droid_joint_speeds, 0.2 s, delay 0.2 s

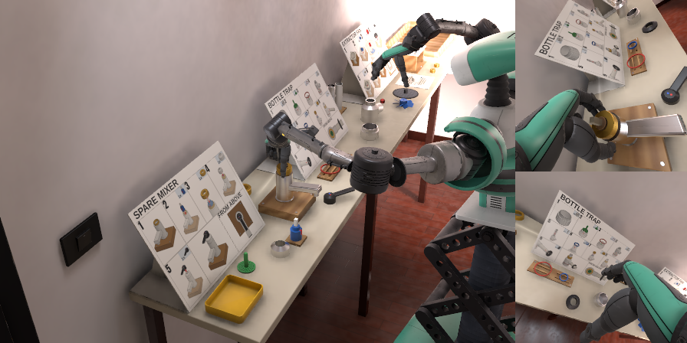R joints 128 44 -80 118 88 -97 74, 423 -83 324, 0 0 -100, 100 0 0, 96, tips 15 -12 123, 21 106 124, 4 106 125, -13 107 122, -28 104 102. L joints 119 67 -110 83 123 -63 -46, 555 335 146, 0 2 -100, -57 82 1, 53, tips 15 -12 125, 23 -81 126, 6 -80 125, -10 -40 66, -21 -39 59. Torso joints 232. Camera -382 1601 1071, 55 -66 -51, -78 -62 -3

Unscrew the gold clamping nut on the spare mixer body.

[-0.01, 0.00, 0.00, 0.01, 0.00, 0.00, 0.01, 0.00, 0.000, 0.000, 0.000, 0.000, 0.000, 0.000, 0.000, 0.000, 0.000, 0.000, 0.000, 0.000, 0.000, 0.000, 0.000, -0.24, -0.85, 0.08, -1.24, 0.16, -1.34, -1.85, 0.52, 0.000, -0.010, 0.000, 0.000, -0.017, 0.000, 0.000, 0.015, 0.000, 0.000, 0.000, 0.000, 0.000, 0.000, 0.000, 0.004]
